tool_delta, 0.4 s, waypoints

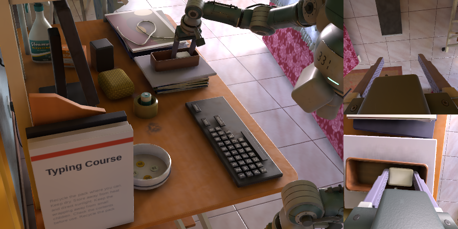R 76 775 1360, -12 94 32, 94 0 34, 54. L 236 749 455, 0 100 0, -34 0 94, 80. Camera 870, 3 61 79, 100 -5 0

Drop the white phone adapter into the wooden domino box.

R498500503500500500515 L500500500
